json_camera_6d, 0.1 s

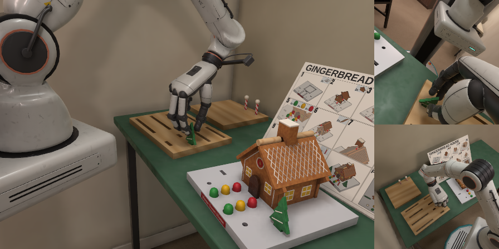R 14 7 860, -2 93 37, -84 18 -51, 19, tips 21 47 176, 34 87 178, 9 86 178, -14 57 93, -30 55 85. Base. Camera 1181, 3 -93 -37
{"arm": {"position": [0.014, 0.007, 0.860], "rotation": [0.541, 0.322, -0.777, -0.841, 0.182, -0.510], "gripper": 0.019, "thumb": [0.021, 0.047, 0.176], "index": [0.034, 0.087, 0.178], "middle": [0.009, 0.086, 0.178], "ring": [-0.014, 0.057, 0.093], "little": [-0.030, 0.055, 0.085]}, "base": [0.000, 0.000, 0.000]}

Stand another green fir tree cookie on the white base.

{"arm": {"position": [0.013, 0.025, 0.867], "rotation": [0.541, 0.329, -0.774, -0.841, 0.183, -0.510], "gripper": 0.019, "thumb": [0.022, 0.046, 0.176], "index": [0.034, 0.087, 0.178], "middle": [0.009, 0.086, 0.178], "ring": [-0.014, 0.057, 0.093], "little": [-0.029, 0.055, 0.085]}, "base": [0.000, 0.000, 0.000]}
